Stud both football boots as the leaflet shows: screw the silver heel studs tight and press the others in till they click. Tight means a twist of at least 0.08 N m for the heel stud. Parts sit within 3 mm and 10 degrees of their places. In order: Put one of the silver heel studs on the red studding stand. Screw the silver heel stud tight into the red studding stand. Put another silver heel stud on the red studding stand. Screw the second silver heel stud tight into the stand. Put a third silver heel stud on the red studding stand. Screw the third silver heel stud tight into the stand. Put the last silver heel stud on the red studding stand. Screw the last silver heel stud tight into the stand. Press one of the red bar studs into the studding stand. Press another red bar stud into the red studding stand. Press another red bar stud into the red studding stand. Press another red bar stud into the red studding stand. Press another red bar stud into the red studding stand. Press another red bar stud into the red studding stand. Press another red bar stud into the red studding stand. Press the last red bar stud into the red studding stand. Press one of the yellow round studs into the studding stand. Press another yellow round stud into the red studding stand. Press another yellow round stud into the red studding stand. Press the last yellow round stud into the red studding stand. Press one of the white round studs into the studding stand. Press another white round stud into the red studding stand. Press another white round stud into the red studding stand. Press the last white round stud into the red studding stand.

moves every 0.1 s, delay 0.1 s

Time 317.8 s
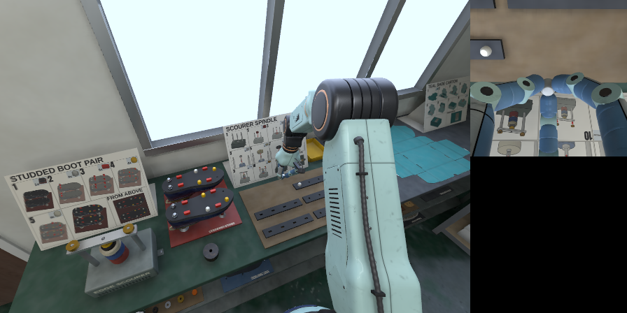C543 R553659386501600500401501517011t500486646i511506646m489507646e549541318

R459486487
R460486487
R460486486
R460486486
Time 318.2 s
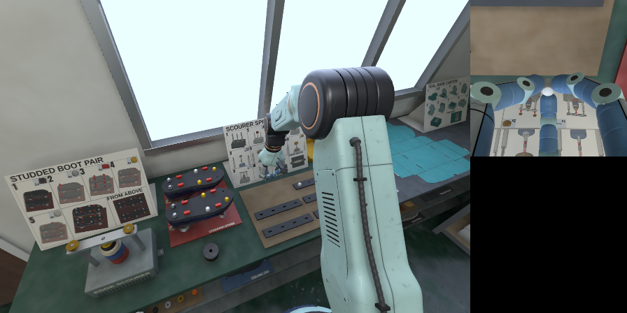C543 R536653381501600500401501517011t500486646i511506646m489507646e541535312

R459488486
R460489487
R459491486
R458493486
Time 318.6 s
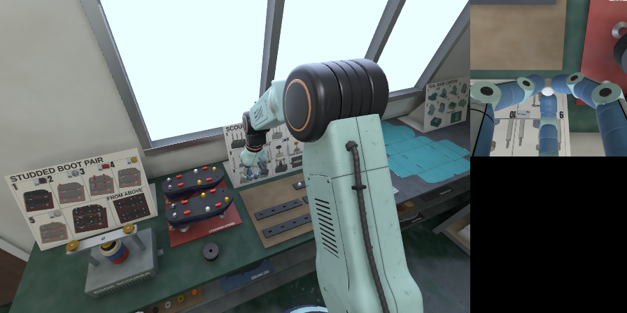C543 R518647375501600500401501517011t500486646i511506646m489507646e534532307

R458496486
R458498486
R465504488
R474513491
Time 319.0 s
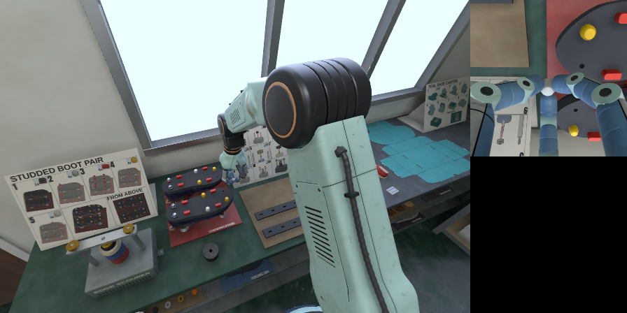C543 R499646369501600500401501517011t500486646i511506646m489507646e526532304

R485513495
R494507498500499501500
hold
hold
